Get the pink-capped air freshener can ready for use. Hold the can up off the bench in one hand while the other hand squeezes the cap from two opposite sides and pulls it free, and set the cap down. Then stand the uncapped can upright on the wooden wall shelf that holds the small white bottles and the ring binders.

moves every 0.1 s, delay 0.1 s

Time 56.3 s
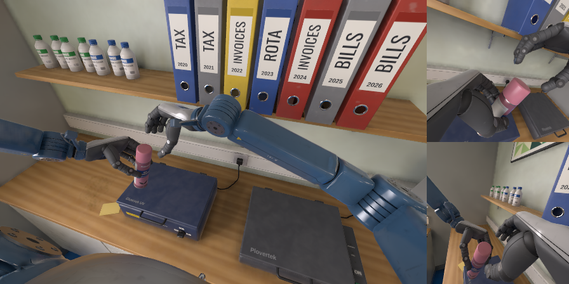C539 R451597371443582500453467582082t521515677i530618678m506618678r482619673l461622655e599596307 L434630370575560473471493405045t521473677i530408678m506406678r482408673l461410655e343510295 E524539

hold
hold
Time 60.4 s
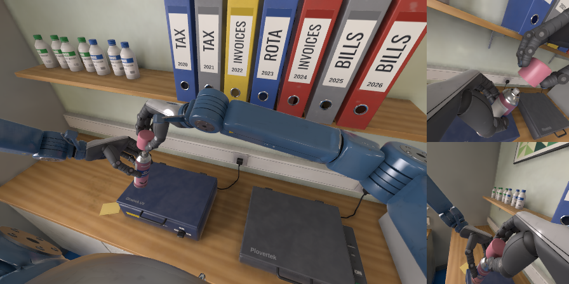C539 R444593368444583501452467582043t521533676i531597679m506598678r483590673l461593655e600576313 L434629370575560473471493405045t521473677i529408678m505406678r482408673l461410655e343510294 E524539

R523515482500500498500 L497486506501495499500
R527518478500499498500 L497483507501494498500
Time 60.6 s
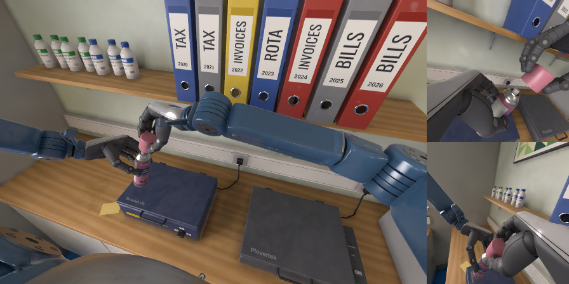C539 R447595366444583501452467582043t521533676i531597679m506598678r483590673l461593655e603577311 L433628371576559475473494404045t521473677i529408678m505406678r482408673l461410655e343510293 E524539

R532523475499499497500 L496481509501494498500
R535526473499499497500 L495479512501493498500
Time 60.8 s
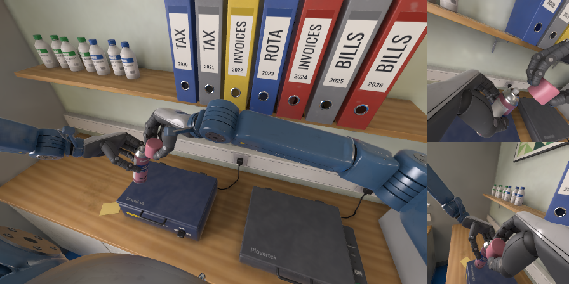C539 R452599362445584501452468582043t521533676i531597679m506598678r483590673l461593655e608580309 L433625374578559478477494403045t521473677i529408678m505406678r482408673l461410655e343509291 E524539

R537528472499499497500 L494477513501492497500
R537529471499499496500 L493474514502491497500
